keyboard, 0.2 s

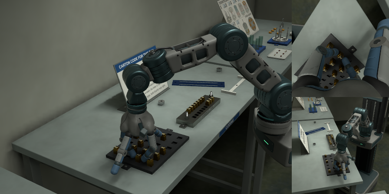R -40 669 1010, 0 100 0, -84 0 55, 22, tips 0 -20 157, 124 0 138, 0 20 158, -124 0 139. Base. Camera 1604, -1 42 91, 100 3 0

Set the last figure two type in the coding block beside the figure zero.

> a1 f2 x10 thumb 0 4 0 middle 0 -5 0
